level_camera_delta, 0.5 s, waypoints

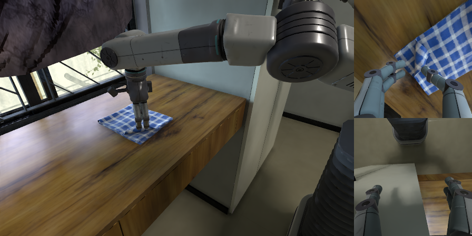R 387 162 775, 0 100 0, -62 0 -78, 126, tips 0 -75 146, 12 74 147, -12 74 147. L -124 354 557, -3 100 4, -27 -5 96, 32, tips 0 26 145, 12 -24 146, -12 -24 146. Camera 1250, -1 53 85, 100 2 0

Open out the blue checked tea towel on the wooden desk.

R500500499500500500500 L489507502500497499502t500501500i500499500m500499500
